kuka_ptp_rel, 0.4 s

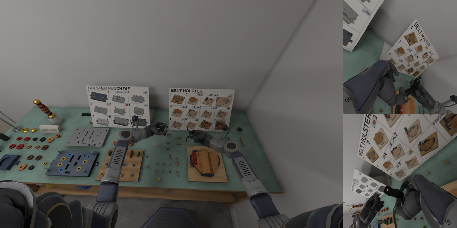R joints 64 22 -78 72 94 -44 32, 524 -74 140, 8 100 -4, 82 -9 -57, 11, tips 17 29 106, 18 64 108, 6 45 65, -10 42 58, -22 41 53. L joints 22 12 -21 75 72 -59 24, 528 44 171, -2 -99 -15, -91 -4 41, 21, tips 17 -22 107, 17 -71 108, 7 -44 75, -10 -40 66, -21 -39 59. Torso joints 728. Base. Head 3 48. Camera 112 4 768, 67 3 -74, 5 -100 0

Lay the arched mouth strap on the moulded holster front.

R: PTP_REL {A1 4.03, A2 6.51, A3 -7.34, A4 6.74, A5 -14.02, A6 -0.74, A7 4.35}
R: GRIP(0.0)
L: PTP_REL {A1 8.02, A2 3.89, A3 -0.75, A4 7.71, A5 -14.44, A6 -14.95, A7 -12.30}
L: GRIP(20.5)
